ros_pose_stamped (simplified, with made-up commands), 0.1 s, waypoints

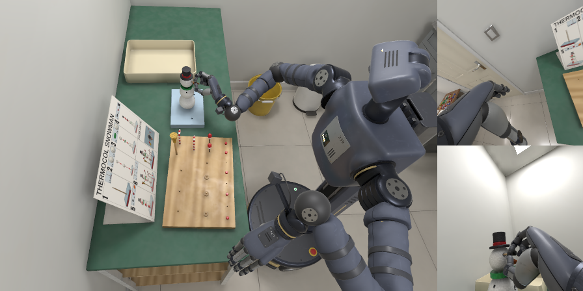R 561 -435 204, 87 -46 -18, -15 -60 78, 1, tips 17 34 106, 19 56 108, 7 45 65, -10 43 58, -22 41 53. L 461 316 350, 0 0 -100, -92 -38 0, 96, tips 15 12 123, 21 -106 124, 4 -106 125, -13 -107 122, -28 -104 102. Base. Camera 619 469 1090, -12 -53 -84, -99 11 7
right_pose: {position: {x: 0.5610, y: -0.4354, z: 0.2043}, orientation: {x: 0.752, y: 0.166, z: 0.485, w: 0.415}}
right_gripper: {position: 0.0011}
right_thumb: {thumb_x: 0.0165, thumb_y: 0.0345, thumb_z: 0.1056}
right_index: {index_x: 0.0186, index_y: 0.0564, index_z: 0.1083}
right_middle: {middle_x: 0.0067, middle_y: 0.0448, middle_z: 0.0652}
right_ring: {ring_x: -0.0104, ring_y: 0.0425, ring_z: 0.0579}
right_little: {little_x: -0.0219, little_y: 0.0410, little_z: 0.0526}
left_pose: {position: {x: 0.4613, y: 0.3157, z: 0.3497}, orientation: {x: 0.831, y: -0.557, z: 0.001, w: 0.002}}
left_gripper: {position: 0.0960}
left_thumb: {thumb_x: 0.0151, thumb_y: 0.0120, thumb_z: 0.1231}
left_index: {index_x: 0.0211, index_y: -0.1057, index_z: 0.1242}
left_middle: {middle_x: 0.0040, middle_y: -0.1062, middle_z: 0.1253}
left_ring: {ring_x: -0.0125, ring_y: -0.1069, ring_z: 0.1215}
left_little: {little_x: -0.0281, little_y: -0.1044, little_z: 0.1022}
base: {forward: 0.0000, left: 0.0000, turn_left: 0.000}

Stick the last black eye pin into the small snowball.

right_pose: {position: {x: 0.5628, y: -0.4358, z: 0.2034}, orientation: {x: 0.751, y: 0.170, z: 0.486, w: 0.412}}
right_gripper: {position: 0.0000}
right_thumb: {thumb_x: 0.0165, thumb_y: 0.0351, thumb_z: 0.1057}
right_index: {index_x: 0.0197, index_y: 0.0516, index_z: 0.1062}
right_middle: {middle_x: 0.0067, middle_y: 0.0448, middle_z: 0.0651}
right_ring: {ring_x: -0.0106, ring_y: 0.0427, ring_z: 0.0577}
right_little: {little_x: -0.0215, little_y: 0.0409, little_z: 0.0525}
left_pose: {position: {x: 0.4617, y: 0.3155, z: 0.3494}, orientation: {x: 0.831, y: -0.557, z: 0.000, w: 0.002}}
base: {forward: -0.0003, left: 0.0000, turn_left: 0.000}
